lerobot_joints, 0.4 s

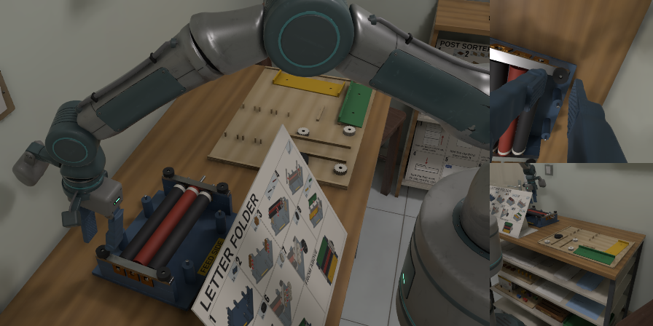R joints -19 55 68 -5 48 111, 727 221 131, 16 -1 -99, 99 1 16, 34. Torso joints 245. Base. Camera 229 678 816, 29 -70 -65, -93 -36 -3
{"j1.pos": -18.8, "j2.pos": 54.9, "j3.pos": 68.3, "j4.pos": -4.8, "j5.pos": 48.2, "j6.pos": 111.4, "grip.pos": 37, "t1.pos": 245.1, "forward.pos": 0.0, "left.pos": 0.0, "turn_left.pos": 0.0}

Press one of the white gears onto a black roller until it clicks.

{"j1.pos": -13.7, "j2.pos": 45.8, "j3.pos": 83.4, "j4.pos": -6.5, "j5.pos": 44.3, "j6.pos": 108.6, "grip.pos": 37, "t1.pos": 245.1, "forward.pos": 0.0, "left.pos": 0.1, "turn_left.pos": 0.0}
